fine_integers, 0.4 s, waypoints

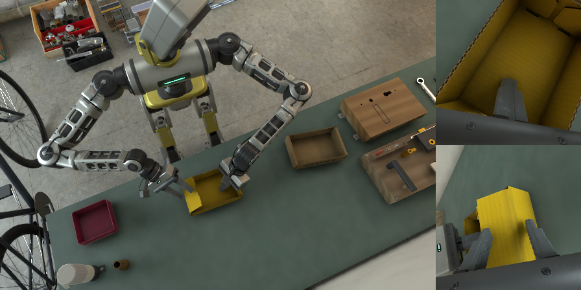R 453 -96 73, 58 52 -63, 0 -77 -64, 51. L 471 43 18, 17 -51 -84, -95 -32 0, 0. Base. Camera 740 -30 1081, -38 10 -92, 33 94 -4
45310,-9636,7294,-23507,2703,-7462,5063,47122,4317,1805,22239,-16020,6509,0,0,0,0

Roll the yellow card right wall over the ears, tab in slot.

44966,-8145,6314,-26206,1684,-8723,5543,47097,4266,930,22329,-16009,6357,0,-1,3,-1
